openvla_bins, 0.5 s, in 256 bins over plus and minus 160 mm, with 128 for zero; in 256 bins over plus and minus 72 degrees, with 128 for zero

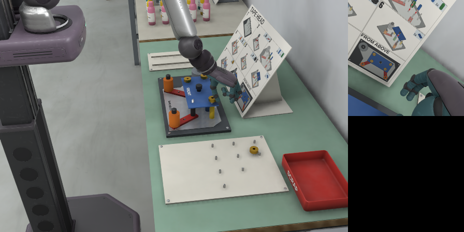R 171 -59 1379, 4 82 57, 100 -5 1, 31, tips 15 27 123, 23 74 126, 6 73 126, -10 40 66, -21 40 59. Base. Camera 845, -3 -82 -57

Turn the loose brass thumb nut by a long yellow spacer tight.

120 114 149 128 128 128 103 130 124 128 128 128 128 128 128 128 128 128 128 128 128 128 128 128 128
